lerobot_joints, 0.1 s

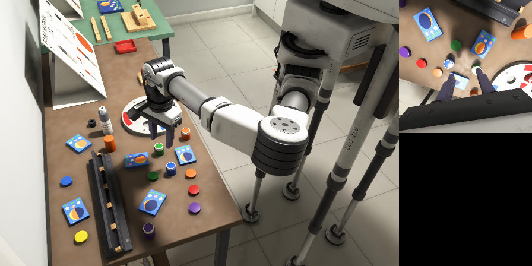R joints -42 102 86 128 82 86 72, 599 -142 856, 7 2 -100, 38 -93 1, 48. Torso joints 542. Base. Camera 870 481 1534, -39 -60 -70, -84 54 1
{"j1.pos": -42.2, "j2.pos": 102.0, "j3.pos": 86.3, "j4.pos": 128.2, "j5.pos": 82.1, "j6.pos": 86.2, "j7.pos": 71.7, "grip.pos": 44, "t1.pos": 542.4, "forward.pos": 0.0, "left.pos": 0.0, "turn_left.pos": 0.0}

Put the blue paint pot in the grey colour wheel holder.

{"j1.pos": -49.5, "j2.pos": 99.6, "j3.pos": 87.0, "j4.pos": 128.9, "j5.pos": 81.3, "j6.pos": 86.2, "j7.pos": 78.6, "grip.pos": 44, "t1.pos": 542.7, "forward.pos": -0.1, "left.pos": 0.0, "turn_left.pos": 0.0}
